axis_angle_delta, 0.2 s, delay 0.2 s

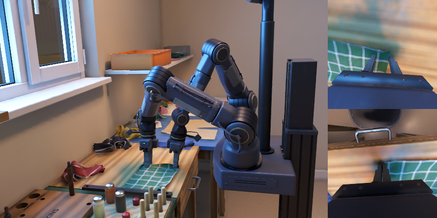R 346 39 779, 12 0 -99, 0 100 0, 3. L 475 36 775, 0 10 -99, 1 -99 -10, 40. Base. Camera 41 1355 1353, 25 -94 -23, -97 -25 -4

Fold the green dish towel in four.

right position: 0.0 0.0 0.0; gripper: 0.5
left position: 0.0 0.0 -0.3; rotation: 0.97 -0.23 0.12 0.2; gripper: 3.5
base: 0.0 0.0 0.0
